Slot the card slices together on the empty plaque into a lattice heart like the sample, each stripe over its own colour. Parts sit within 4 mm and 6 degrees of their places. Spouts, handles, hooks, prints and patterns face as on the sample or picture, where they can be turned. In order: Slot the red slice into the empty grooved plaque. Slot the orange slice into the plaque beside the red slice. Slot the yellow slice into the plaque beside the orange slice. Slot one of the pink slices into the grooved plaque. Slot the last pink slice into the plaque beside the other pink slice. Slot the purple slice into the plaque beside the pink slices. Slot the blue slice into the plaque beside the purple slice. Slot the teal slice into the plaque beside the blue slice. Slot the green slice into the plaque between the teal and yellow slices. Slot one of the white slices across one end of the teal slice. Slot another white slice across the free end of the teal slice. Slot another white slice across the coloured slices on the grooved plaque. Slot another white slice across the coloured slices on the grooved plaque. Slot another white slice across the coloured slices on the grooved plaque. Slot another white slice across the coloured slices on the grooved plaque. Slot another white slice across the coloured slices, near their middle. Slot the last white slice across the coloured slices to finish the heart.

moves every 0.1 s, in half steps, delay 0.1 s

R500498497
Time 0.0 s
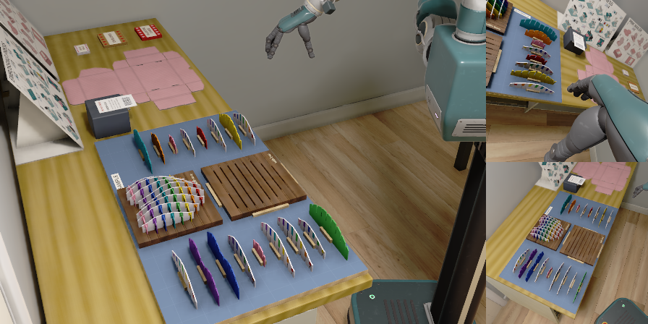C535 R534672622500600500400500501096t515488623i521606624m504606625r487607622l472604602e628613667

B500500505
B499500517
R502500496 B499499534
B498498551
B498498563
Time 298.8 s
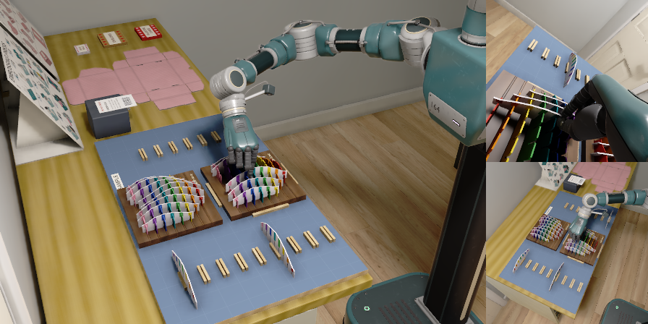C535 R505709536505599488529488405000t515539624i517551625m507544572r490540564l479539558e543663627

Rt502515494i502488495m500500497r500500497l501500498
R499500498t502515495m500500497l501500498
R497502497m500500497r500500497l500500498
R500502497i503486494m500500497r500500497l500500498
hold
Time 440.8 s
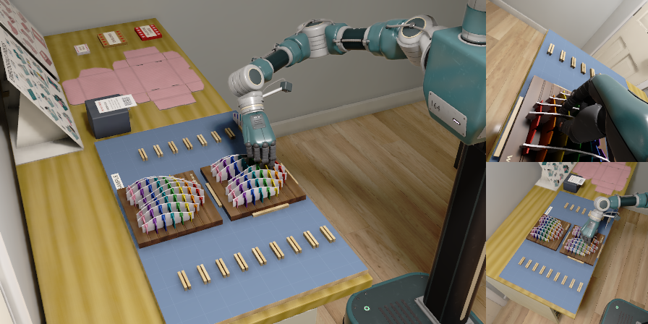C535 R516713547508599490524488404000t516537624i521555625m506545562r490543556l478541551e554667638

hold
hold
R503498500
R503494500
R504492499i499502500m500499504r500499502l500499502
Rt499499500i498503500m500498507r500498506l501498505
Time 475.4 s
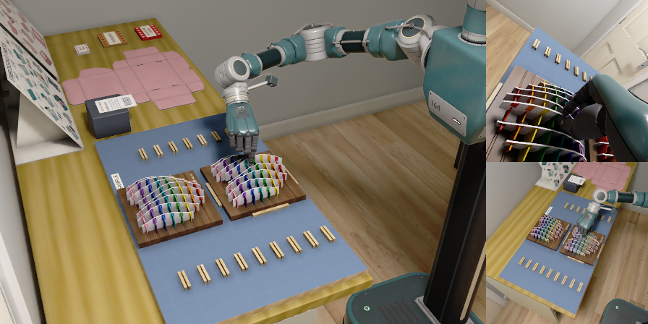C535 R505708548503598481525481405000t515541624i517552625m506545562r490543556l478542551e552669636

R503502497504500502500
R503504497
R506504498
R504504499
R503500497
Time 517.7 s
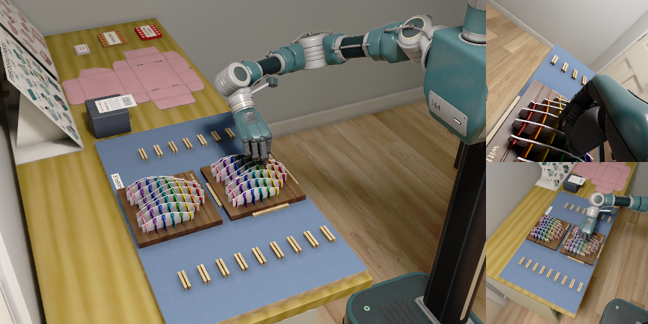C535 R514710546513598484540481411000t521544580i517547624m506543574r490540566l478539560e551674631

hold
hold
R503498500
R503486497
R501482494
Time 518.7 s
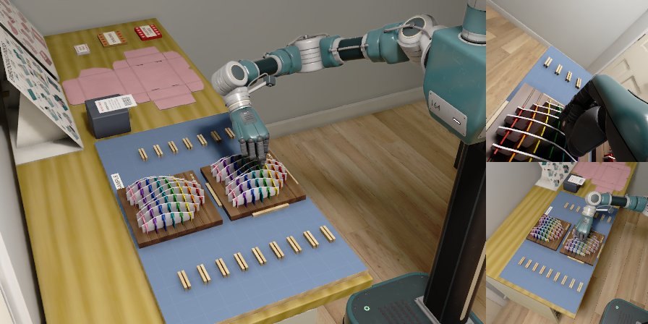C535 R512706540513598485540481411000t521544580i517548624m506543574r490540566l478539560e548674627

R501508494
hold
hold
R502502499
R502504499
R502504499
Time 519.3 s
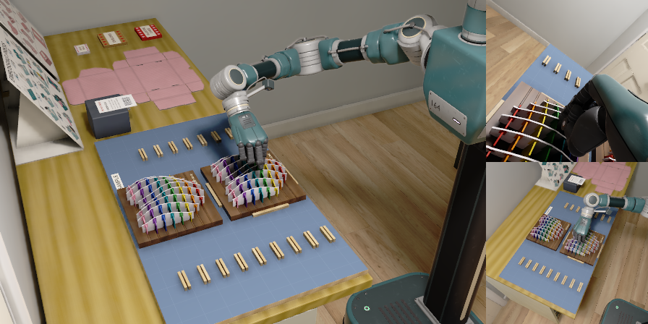C535 R511708539513598485540481411000t521544580i517547624m506543574r490540566l478539560e547675625

R502502499
R502502499
R500502497
R500502497
R502504499
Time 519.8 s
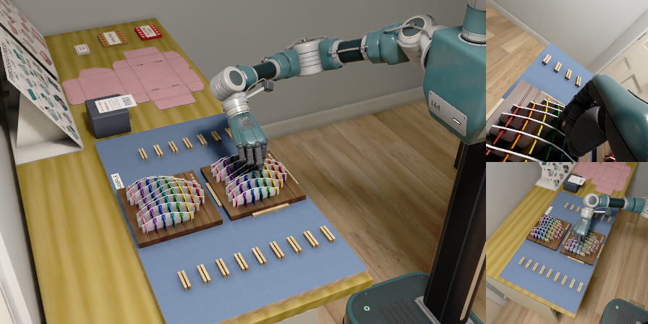C535 R511709539513598485540481411000t521544580i517547624m506543574r490540566l478539560e547676625

R503504500i500501500
R506504501
R504504499i500502501
hold
R502506499
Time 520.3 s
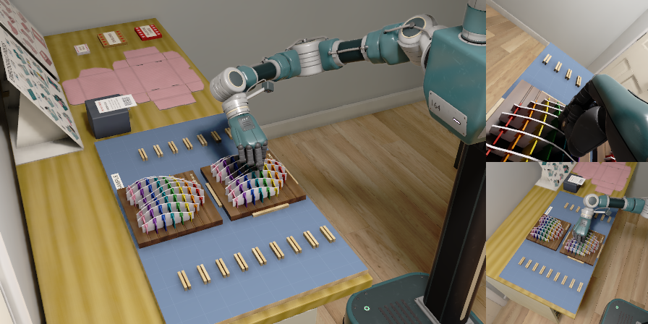C535 R511709539512598484540481411000t521544580i518546624m506543574r490540566l478539560e547676625

Ri499504501
R502508499
R503510500
hold
hold
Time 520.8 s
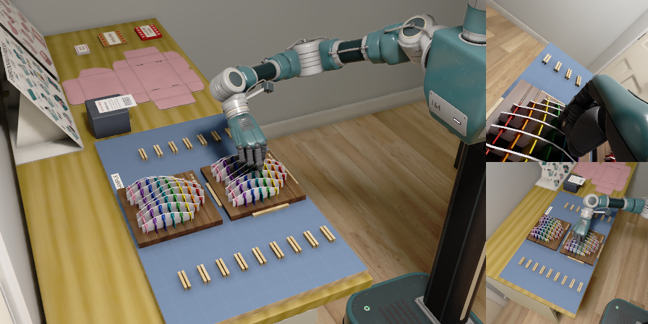C535 R511710539512598484540481411000t521544580i518546624m506543574r490540566l478539560e547676625

Ri499505502
hold
R502500499i499506502
R500502497
Ri499503501
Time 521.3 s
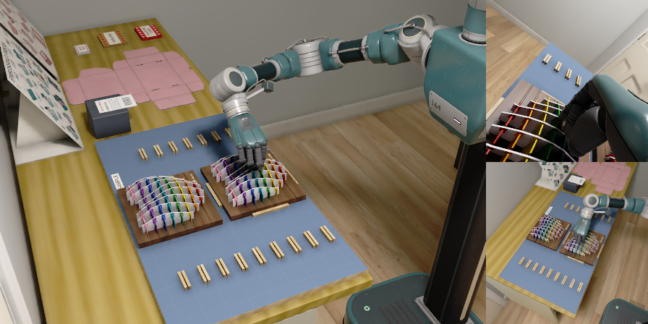C535 R511709539513598484540481411000t521544580i517548625m506543574r490540566l478539560e547676625

Ri499503501
Ri499503501
hold
R503502497i499502501
R503496495
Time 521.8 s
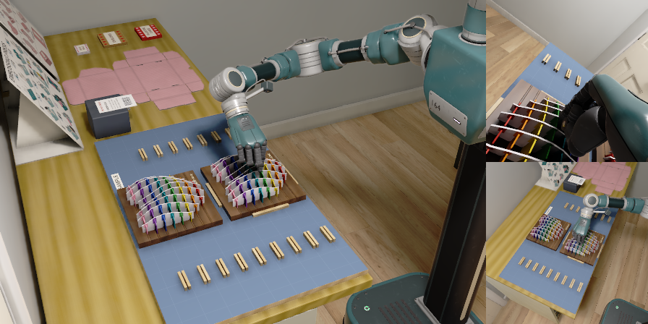C535 R510709538513598485540481411000t521544580i517549625m506543574r490540566l478539560e547676624

R502490493501502502500
R499486493i500501500
R492486493i500498500
R482490491i500497499
R476496489
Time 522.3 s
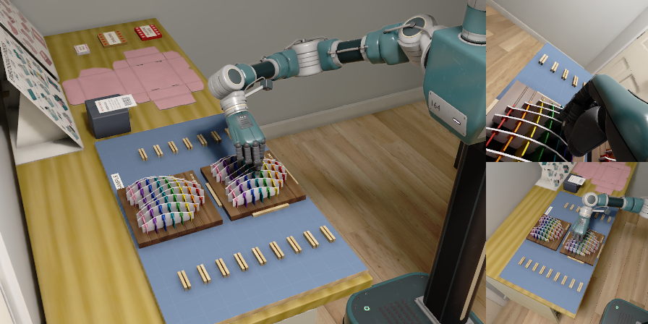C535 R509707537512598485540481410000t521544580i517550625m506543574r490540566l478539560e546675623

R473502486
R474506487
R482510491
R491512495
R496510498
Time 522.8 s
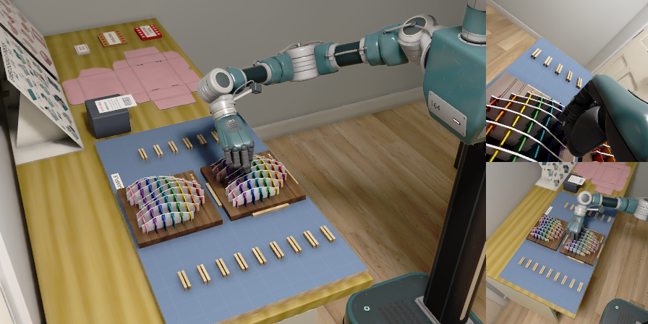C535 R502708534512598485540481410000t521544580i517546624m506543574r490540566l478539560e543676617

hold
hold
hold
R504498499
R504498499500498500500
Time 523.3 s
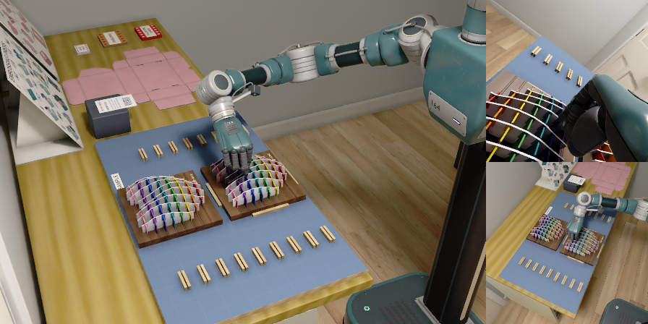C535 R502709534512598485540481410000t521544580i517546624m506543574r490540566l478539560e543676616

R504498499
hold
R502502499
hold
R502502499
R503502500
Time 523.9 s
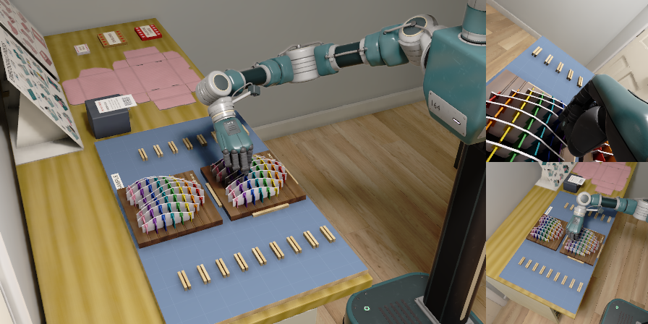C535 R502710534512598485541481411000t521544580i518546624m506543574r490540566l478539560e542676616

hold
R504504499i500503501
hold
R503504497
R502506499i499503501
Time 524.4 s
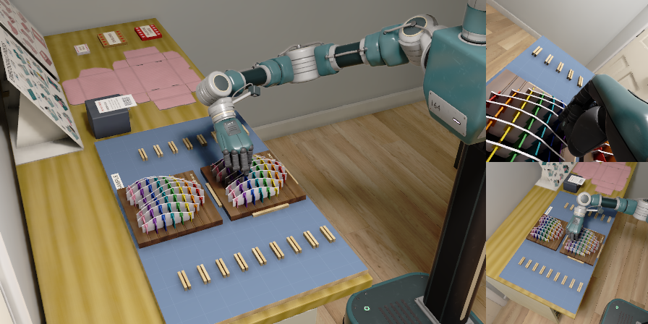C535 R502710534512598485541481411000t521544580i518546624m506543574r490540566l478539560e543677616

Ri499504501
R503506500
Ri499504501
hold
Ri499505502
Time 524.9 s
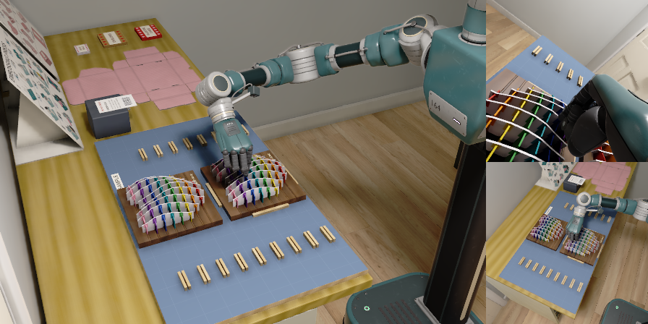C535 R502710534512598485540481411000t521544580i517547624m506543574r490540566l478539560e542677616

hold
R503498497
R503488497
R503480503i499504501
R504478515i500499500
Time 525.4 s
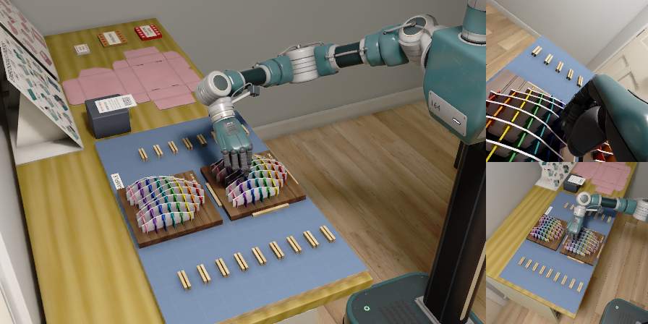C535 R502710534512598485541481411000t521544580i517551625m506543574r490540566l478539560e542677616

R505486532i500497499
R505494550i501496499
R502496560
R502494563
R505496563e519482539
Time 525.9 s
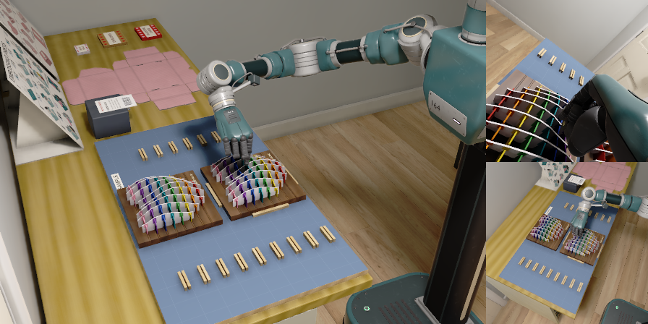C535 R502706544512598485540481411000t521544580i517549625m506543574r490540566l478539560e545674623

R505496563
R503508552
R504520533
R503520516
R503510503
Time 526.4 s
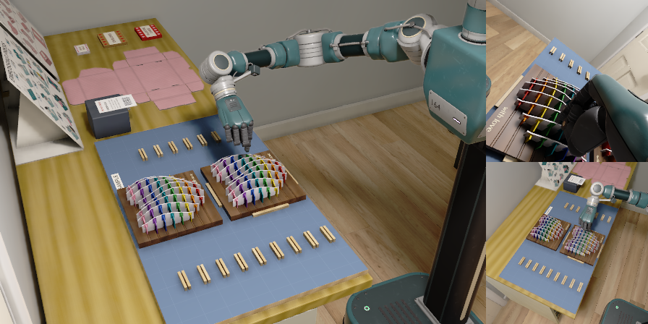C535 R502708558512598485540481411000t521544580i517548625m506543574r490540566l478539560e550672631

hold
hold
hold
R503502500
R503506500
R503508500
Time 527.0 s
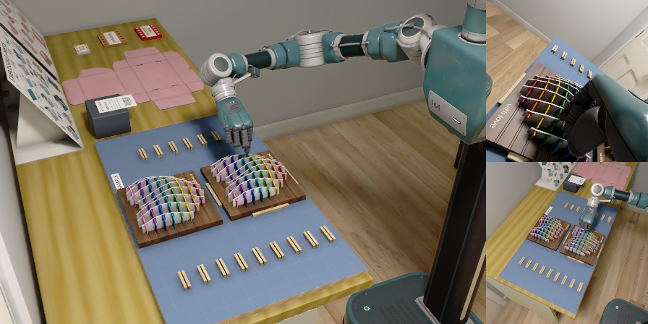C535 R502710559512598485541481411000t521544580i517548625m506543574r490540566l478539560e550672631

hold
R502502499
R502502499
hold
R503502500
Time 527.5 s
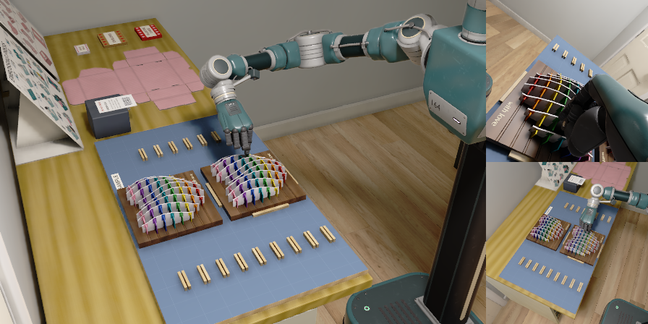C535 R502711559512598485541481411000t521544580i518548625m506543574r490540566l478539560e550673631

hold
R504502499
R504504499i499500500
R503504497
R502506499i499501500
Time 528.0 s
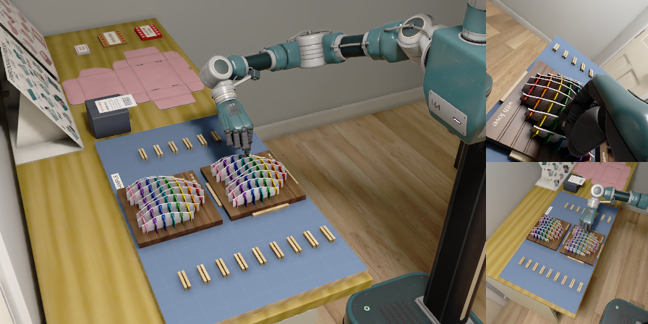C535 R502711559512598485540481411000t521544580i517547624m506543574r490540566l478539560e550673631

hold
R502506499
Ri499503501
R503506500i499503501
R506506501
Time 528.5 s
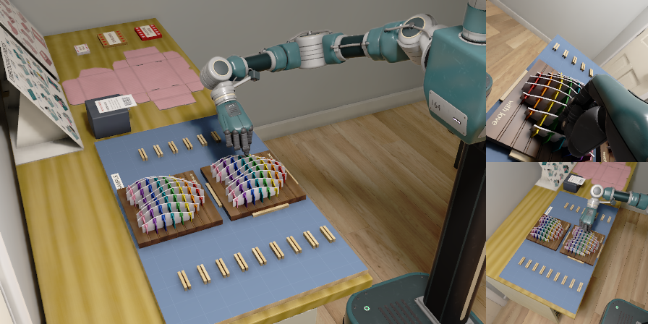C535 R502712559512598485541481411000t521544580i518546624m506543574r490540566l478539560e550673631

Ri499504501
hold
hold
R503494500
R503482500
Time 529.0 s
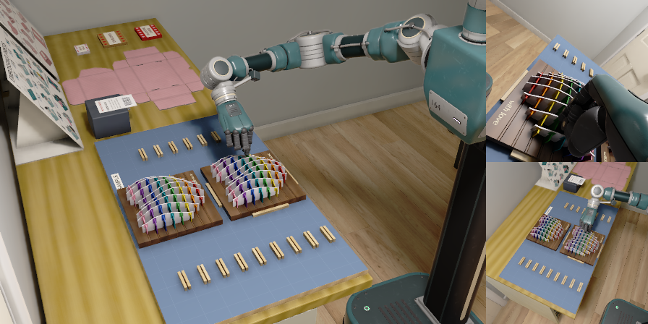C535 R502712559512598485540481411000t521544580i518546624m506543574r490540566l478539560e551673631

R504470492i499505502
R508464481i499503501
R511474463i500501500
R513488449i500498499
R514498440
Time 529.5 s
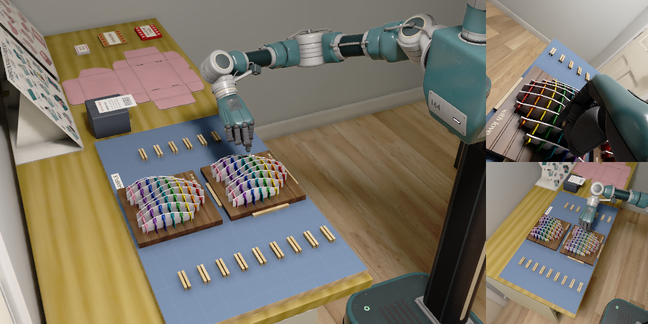C535 R503706556512598485540481410000t521544580i517550625m506543574r490540566l478539560e549672630

R514498440i500498500
R514498440i500500501e484506474
R513498443
R510504458
R507508474
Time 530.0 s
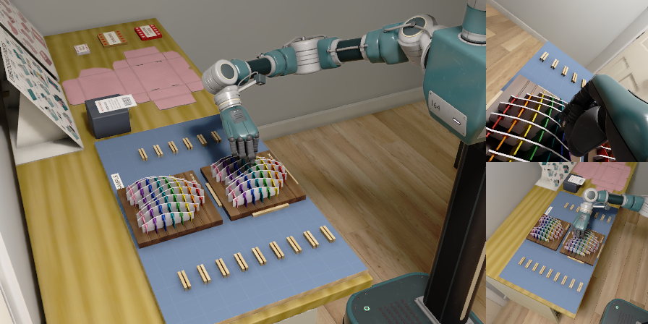C535 R506706540512598485541482411000t521544580i517548625m506543574r490540566l478539560e545674623

R504508489
hold
hold
hold
R503500497
R505506496
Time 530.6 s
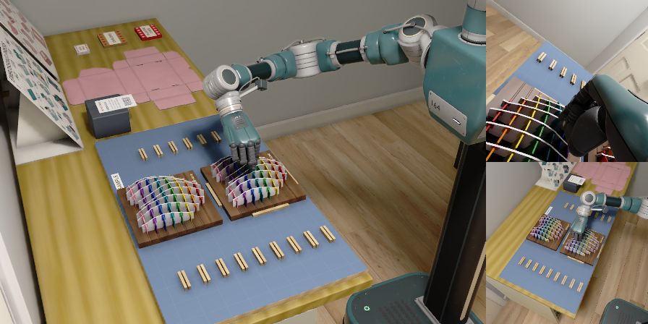C535 R506707537512598485541481411000t521544580i517547624m506543574r490540566l478539560e545675621

R505508496
R503508497
hold
R502502499
R500502497
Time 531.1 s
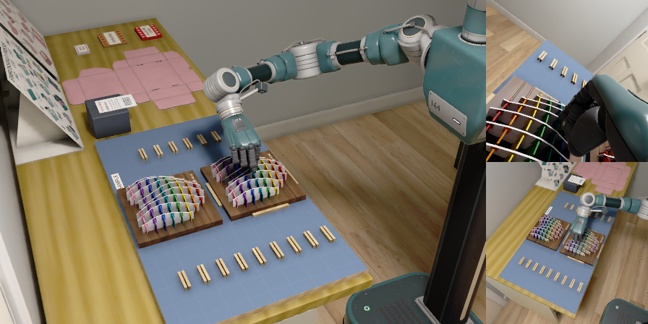C535 R507709537512598485541481411000t521544580i517547624m506543574r490540566l478539560e545676621

R502504499
R503504500
R504504502
R503506500i499502501
hold
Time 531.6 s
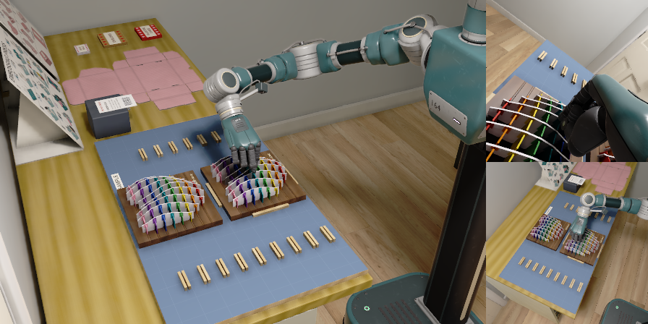C535 R507709537512598485541481411000t521544580i517547624m506543574r490540566l478539560e545676621

R502508499i499503501
R502508499i499502501
R502510499
Ri499503501
R502500499500500500500i499502501
R500502497
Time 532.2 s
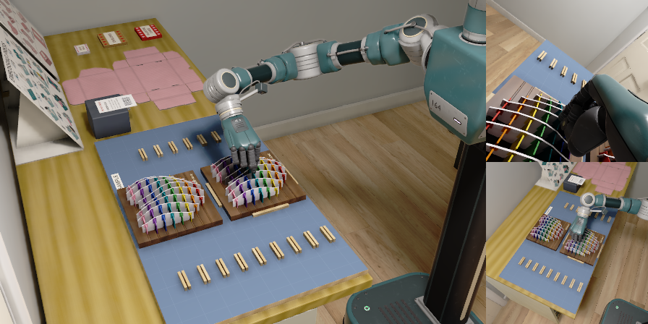C535 R507709536512598485541481411000t521544580i517547624m506543574r490540566l478539560e545676621

R500502497i499503501
Ri500502501
hold
Ri500501500
hold
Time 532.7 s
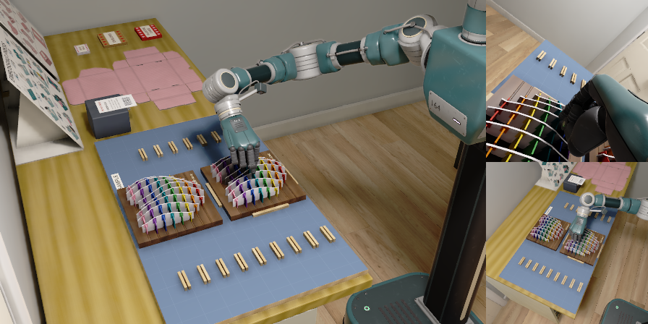C535 R506709536512598484540481411000t521544580i517548625m506543574r490540566l478539560e545676620

Ri499500500
Ri499502501
R503494497i500499500
R502482499i500501500
R503466500
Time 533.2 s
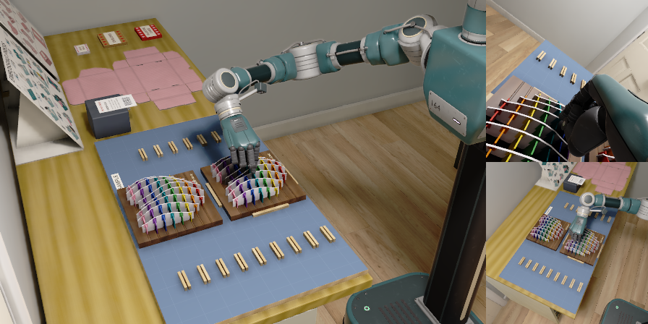C535 R506708536512598485540481411000t521544580i517549625m506543574r490540566l478539560e545676620

R504452505i500501500
R504438515
R504426527i500502501
R506422539i500502501
R506422546
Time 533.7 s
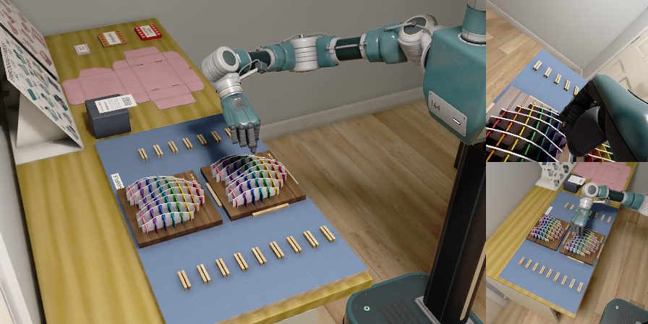C535 R506694540512598485541481411000t521544580i518547624m506543574r490540566l478539560e544672622

R508426548
R506432546
R507444541e507468525
R506454533e506472521
R505472519e502486509
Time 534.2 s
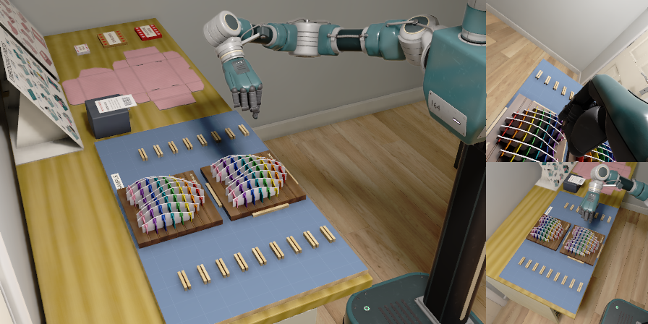C535 R507677552512598485540481411000t521544580i518548625m506543574r490540566l478539560e545664629

hold
R502500499
hold
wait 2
Rt500500502i499503501m500500501
Rt499498518i498517504m500501512r500499505l500500501
